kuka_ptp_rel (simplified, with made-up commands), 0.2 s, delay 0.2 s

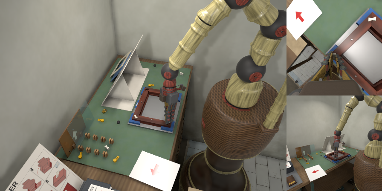R joints 2 -10 54 108 23 30 -48, 414 39 81, 1 19 -98, 43 -89 -17, 10. Torso joints 297. Base. Camera 576 845 1035, -3 -72 -69, -100 7 -3

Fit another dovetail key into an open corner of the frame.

PTP_REL {A1 -0.64, A2 0.71, A3 0.49, A4 -0.18, A5 -0.47, A6 -1.47, A7 0.82}
GRIP(0.2)
